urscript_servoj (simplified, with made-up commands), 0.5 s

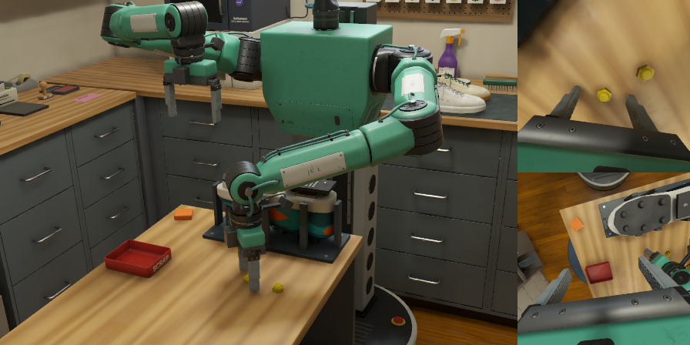R joints 114 29 -93 95 -69 97 -114, 569 -100 1157, 0 0 -100, 0 100 0, 110. L joints 87 21 -100 71 91 -79 5, 703 106 867, 0 0 -100, 71 70 0, 75. Torso joints 612. Base. Camera 1653 692 1547, -80 -47 -37, -49 87 -4
right: servoj([1.9866, 0.5086, -1.6223, 1.6524, -1.1986, 1.6907, -1.9849])
right: rq_move(0)
left: servoj([1.5198, 0.3633, -1.7406, 1.2399, 1.5815, -1.3708, 0.0898])
left: rq_move(80)
set_torso([0.612])
set_base([0.000, 0.000, 0.0000])

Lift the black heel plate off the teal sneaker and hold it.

right: servoj([1.9859, 0.5089, -1.6227, 1.6533, -1.1992, 1.6898, -1.9844])
left: servoj([1.6401, 0.4045, -1.6920, 1.3304, 1.6438, -1.4931, -0.0194])
set_base([0.000, 0.000, -0.0002])
